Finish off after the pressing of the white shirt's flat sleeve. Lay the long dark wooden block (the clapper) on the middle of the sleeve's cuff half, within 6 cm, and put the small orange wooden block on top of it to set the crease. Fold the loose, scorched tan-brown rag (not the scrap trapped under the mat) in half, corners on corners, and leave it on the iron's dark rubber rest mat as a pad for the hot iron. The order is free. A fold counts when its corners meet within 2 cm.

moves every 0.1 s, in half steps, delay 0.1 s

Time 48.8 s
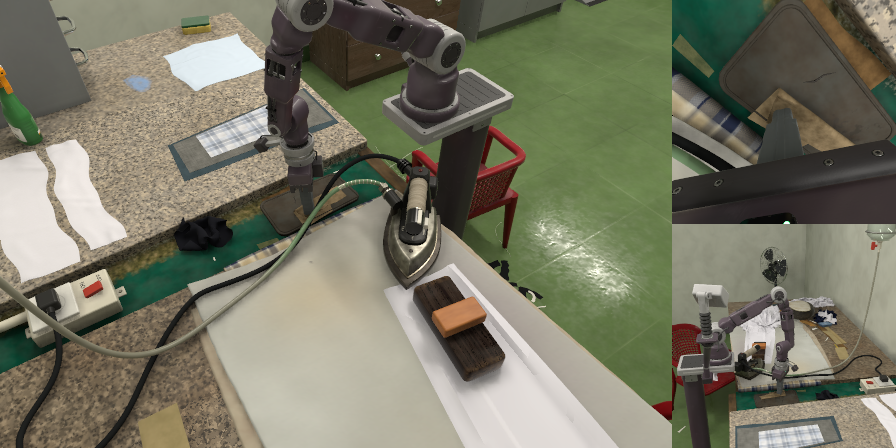C548 R477714455507600497500503600000e483588444

hold
R499500494502500504500
R499502490503500508500
R501504488503500508500e515502480
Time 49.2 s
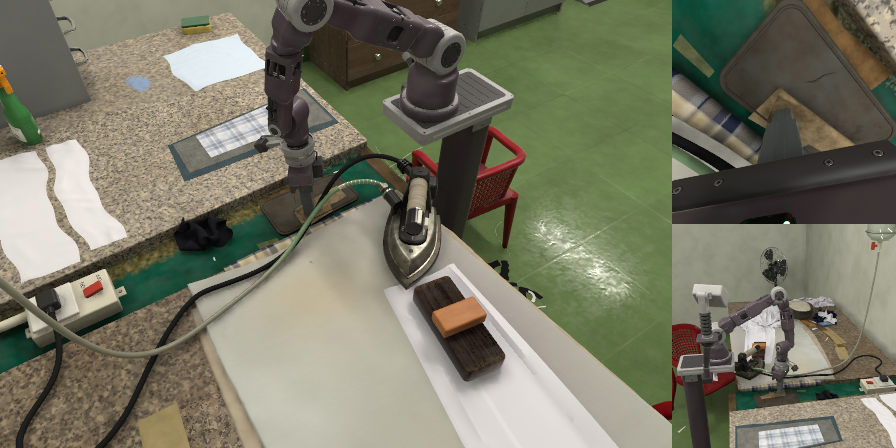C548 R477714454506600498500502600000e483588443

R501502490503500506500
R499502492
R499502494
R499500494
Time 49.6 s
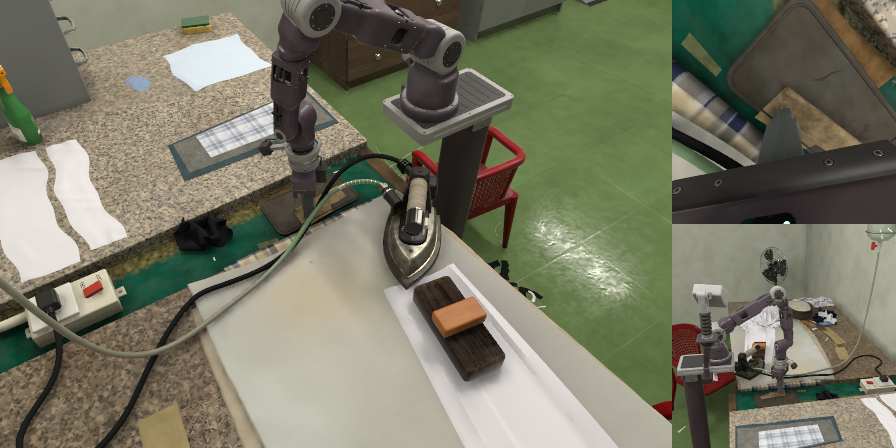C548 R477714452501600500499500600000e486589439

R501500494
hold
hold
hold
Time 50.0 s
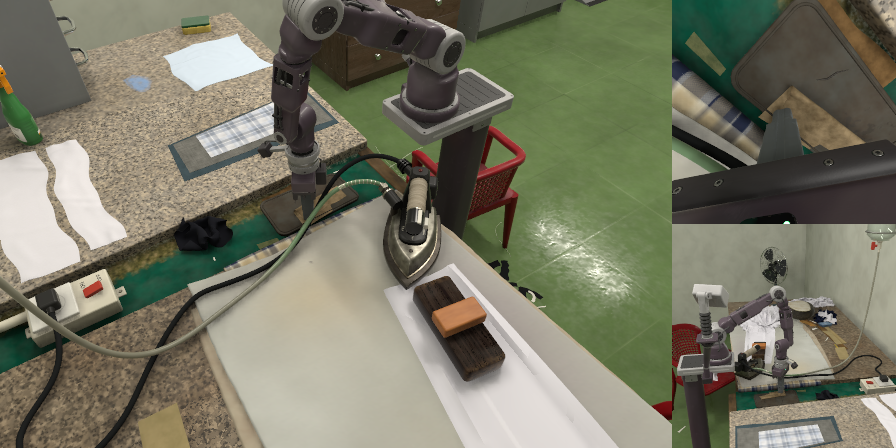C548 R477715451501600500499500600000e487589438

R500500500498500500500
R500500500496500498500
R500502500496500498500
hold
